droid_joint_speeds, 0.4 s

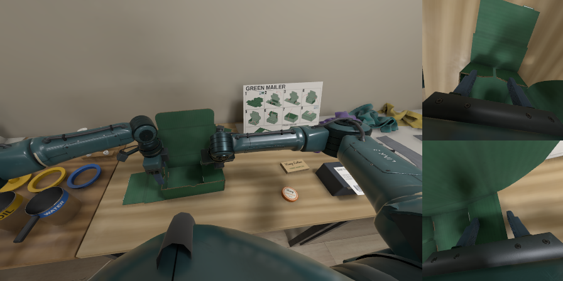R joints 74 33 -93 113 45 -82 -94, 467 -94 78, 45 -2 -89, -2 -100 1, 61. L joints 80 34 -92 101 80 -84 -22, 445 116 84, 0 0 -100, 100 0 0, 67. Torso joints 402. Base. Head -10 43. Camera 110 -15 535, 72 -13 -68, -18 -98 0

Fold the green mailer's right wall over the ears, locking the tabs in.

[-0.13, 0.02, -0.09, -0.09, -0.16, 0.16, -0.01, 0.66, 0.00, 0.00, 0.00, 0.00, 0.00, 0.00, 0.00, 0.38, 0.000, 0.000, 0.000, 0.000, 0.00, 0.00]
